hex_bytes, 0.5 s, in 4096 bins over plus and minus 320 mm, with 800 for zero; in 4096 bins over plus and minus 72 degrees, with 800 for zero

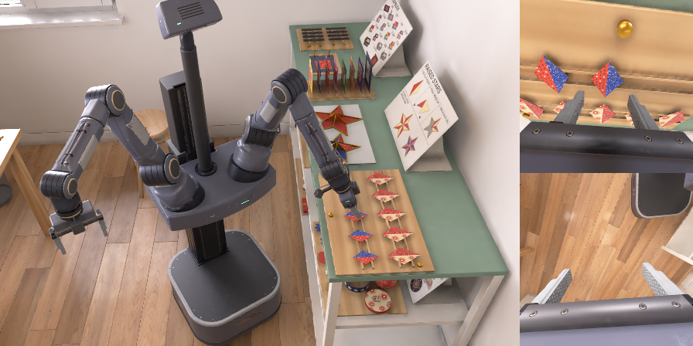R -537 1064 870, 0 100 0, 86 0 51, 110. L 307 1293 1186, 45 89 2, -4 0 100, 68. Base. Camera 1355, -2 68 73, 100 3 0

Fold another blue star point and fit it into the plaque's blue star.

8028007FF8008008000008027FF811800800800629800800800
